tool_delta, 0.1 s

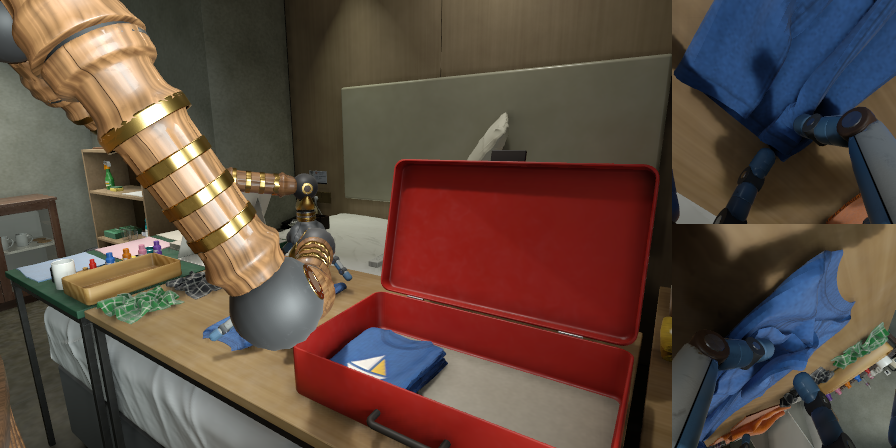R -213 458 991, -57 72 40, -59 -70 40, 35, tips 0 -27 179, 146 0 158, 0 27 179, -146 0 157. L -102 467 1292, 0 100 0, -56 0 -83, 34, tips 0 27 179, 146 0 158, 0 -27 179, -146 0 157. Base. Camera 502, -1 23 97, 100 4 0

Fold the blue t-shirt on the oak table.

R500499499500500500501t500500500i501500499m500500500r500500500 L501500500i500500500m500500500r500500500
